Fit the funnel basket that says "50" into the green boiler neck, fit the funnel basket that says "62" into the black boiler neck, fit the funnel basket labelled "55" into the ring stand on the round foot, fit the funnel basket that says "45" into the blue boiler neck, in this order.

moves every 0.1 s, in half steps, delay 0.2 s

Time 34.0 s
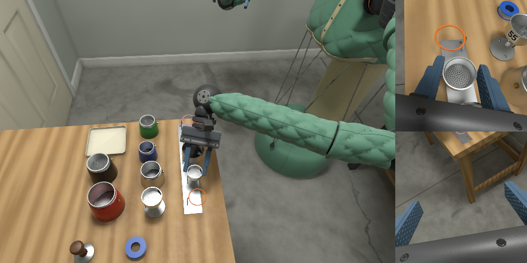C552 R534622496475561425404496528110e549677626 L503670343484563424402500521044e628623336

hold
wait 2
L502472502e488488503
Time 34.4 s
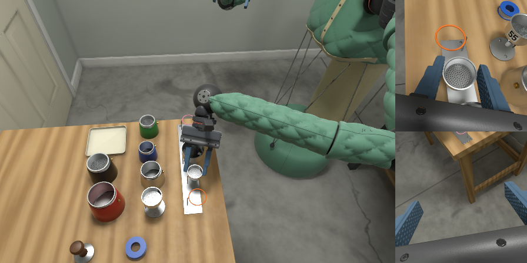C552 R534622496475561425404496528110e549677626 L503670343484563424402500521044e628623336

L500448504500504502500
L487430511500508502500
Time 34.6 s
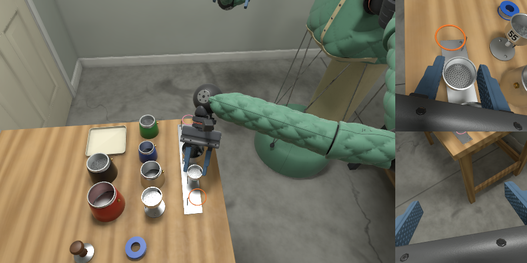C552 R534622496475561425404496528110e549677626 L503669343484563424402501521044e628622335

L472432519500512500500
L452452533500520498500
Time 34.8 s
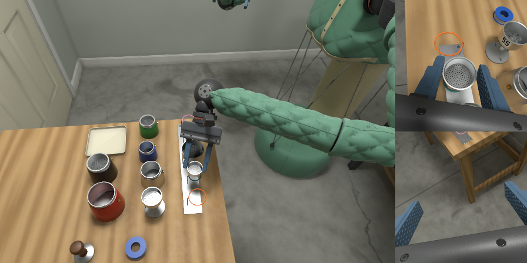C552 R534622497475561425404496528110e550677626 L502662344481563424403500524044e629619335

L437484541498526498500
L424498548498530500500
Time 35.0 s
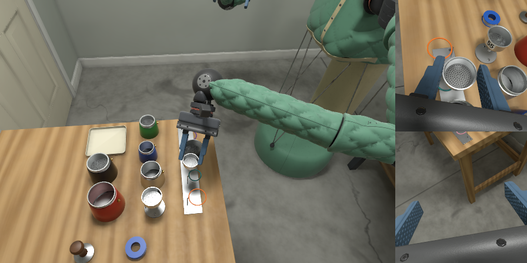C552 R534622497475561425404496528110e550677626 L497656347476563426405500531044e626618336

L420502552498532500500
L415504555500532500500
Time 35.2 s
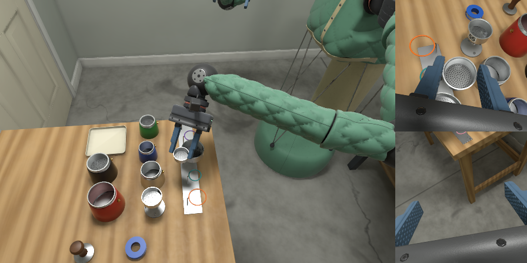C552 R534622496475561425404496528110e549677626 L489657352469563429409501541044e621619338

L419504556500530500500e445506528
L428504550500528500500
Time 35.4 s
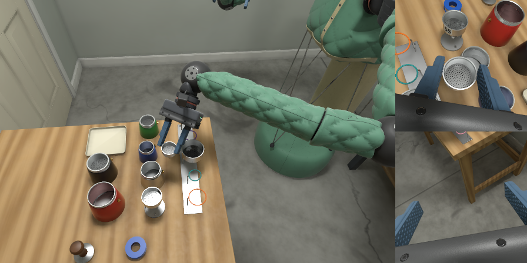C552 R534622496475561425404496528110e549677626 L479657358461563433414502551044e615620341

L439504544500526502500
L454508533500518502500
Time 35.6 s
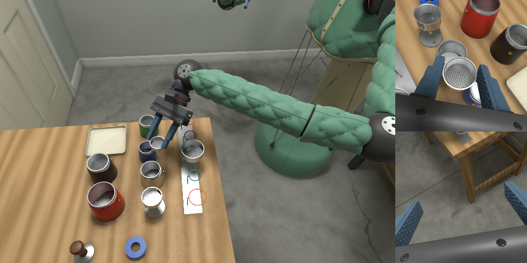C552 R534622497475561425404496528110e549677626 L471658363454563437420502560044e611619343

L467510525
L485504512500502500500
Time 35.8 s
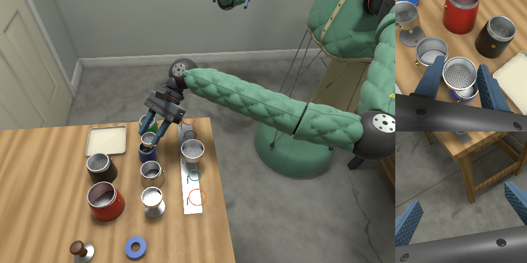C552 R534622497475561425404496528110e549677626 L465660367450563441425502566044e608620345

hold
hold
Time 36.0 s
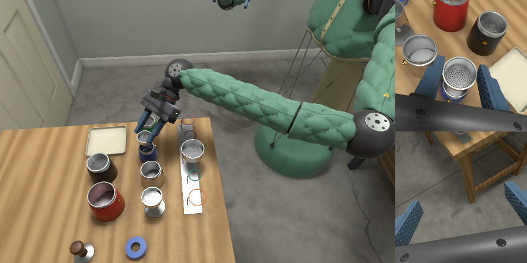C552 R534622497475561425404496528110e549677626 L463661368449563441425502566044e606621346

hold
L504514502
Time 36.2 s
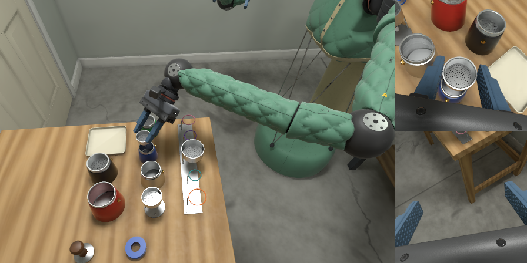C552 R534622496475561425404496528110e549677626 L463661368449563441425502567044e606621346

L504532502498500500500
L504538502
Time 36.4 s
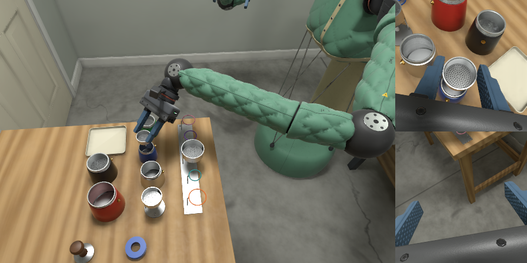C552 R534622497475561425404496528110e549677626 L463662368449563441425502567044e606622346

L502532500
L502524502
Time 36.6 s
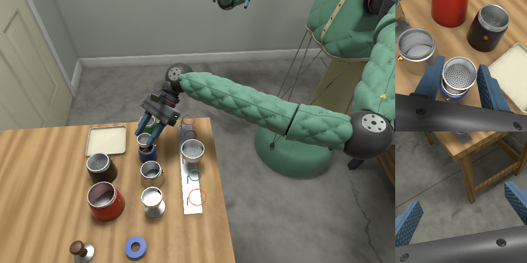C552 R534622497475561425404496528110e549677626 L463667368449563441425503567044e606624346

L502518502
L502514502
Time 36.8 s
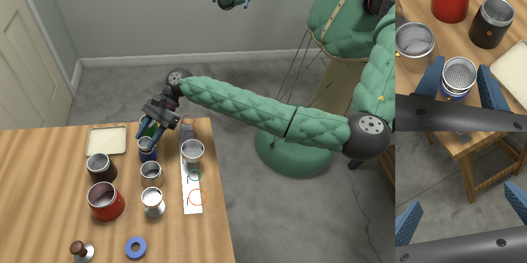C552 R534622496475561425404496528110e549677626 L463669368449563441425503567044e606624346

L502512502e491504507
L502506502
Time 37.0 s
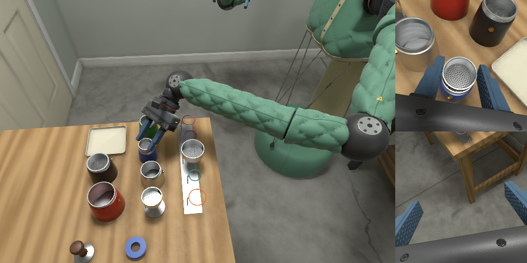C552 R534622496475561425404496528110e549677626 L463672368449563441425502567044e606626347

hold
hold
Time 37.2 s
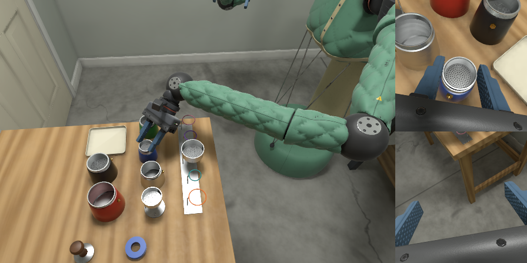C552 R534622496475561425404496528110e549677626 L463673368449562441425502567044e606626347

hold
L502496502500500500510
L502496502500500500509
hold
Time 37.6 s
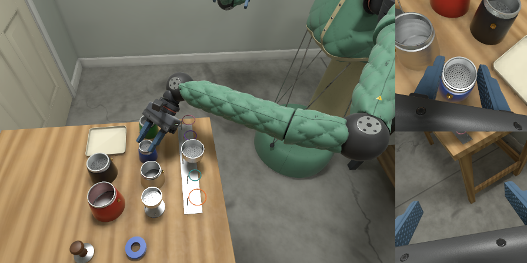C552 R534622497475561425404496528110e549677626 L463673368449562441425502567044e606625347

hold
hold
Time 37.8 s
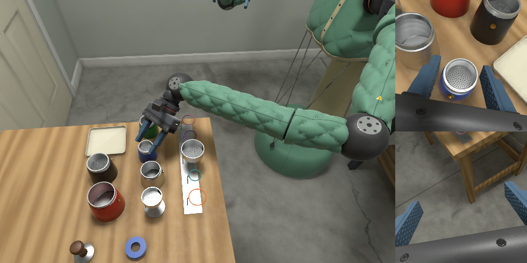C552 R534622496475561425404496528110e549677626 L463673368449563441425502567053e606625347

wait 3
L505472507
L511448511
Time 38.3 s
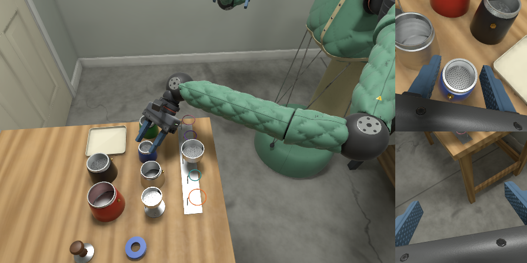C552 R534622497475561425404496528110e549677626 L463673368449563441425502567053e606625347

L522430523
L530422536
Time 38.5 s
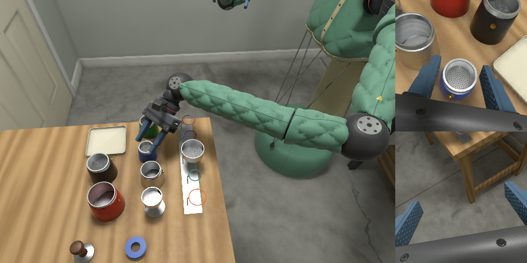C552 R534622496475561425404496528110e549677626 L464670369449562441425502567053e606624346

L537420544
L539430545e498480498
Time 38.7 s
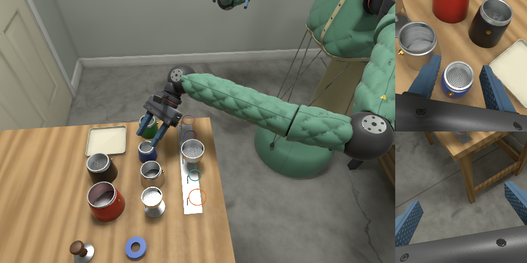C552 R534622496475561425404496528110e549677626 L467662371449562441426502567053e607621345

L530446536e492478501
L520464522e492490503
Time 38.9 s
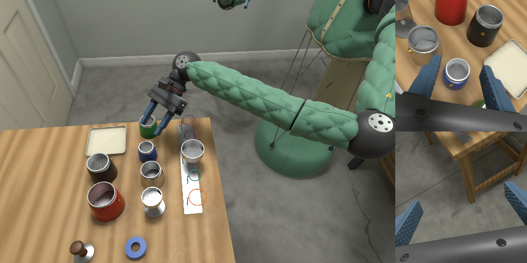C552 R534622497475561425404496528110e549677626 L471654376449562441426502567053e608619344

L511480513
hold
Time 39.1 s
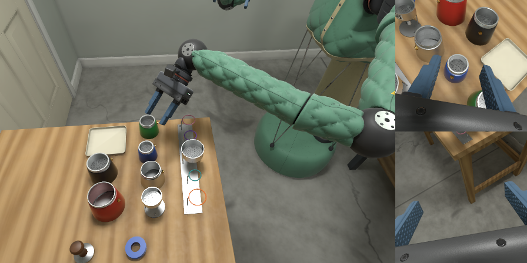C552 R534622497475561425404496528110e549677626 L474649380449562441426502567053e608617344

hold
L502496502
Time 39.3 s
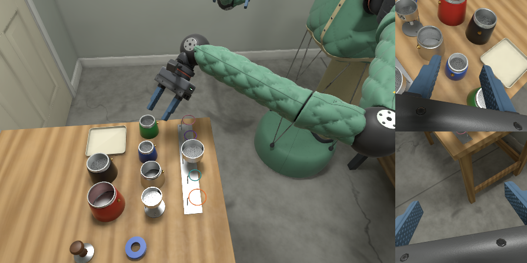C552 R534622496475561425404496528110e549677626 L474648380449562441425502567053e608617344

hold
hold
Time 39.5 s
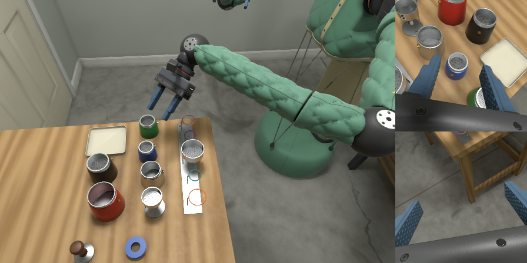C552 R534622496475561425404496528110e549677626 L474648380449563441425502567053e608617344

hold
hold
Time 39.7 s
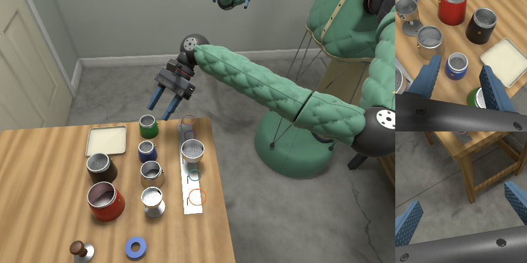C552 R534622496475561425404496528110e549677626 L474648380449563441425502567053e608617344

hold
hold
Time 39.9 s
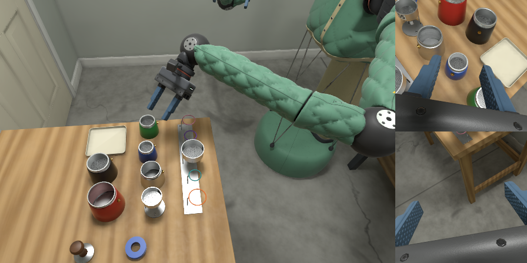C552 R534622497475561425404496528110e549677626 L474648380449563441425502567053e608617344

hold
hold
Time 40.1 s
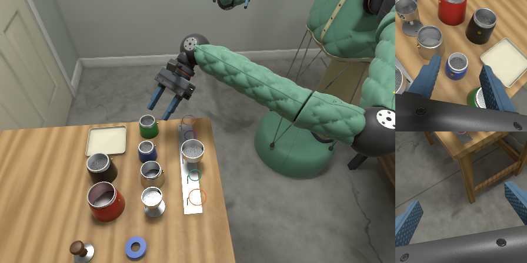C552 R534622497475561425404496528110e549677626 L474648380449563441425502567053e608617344

done
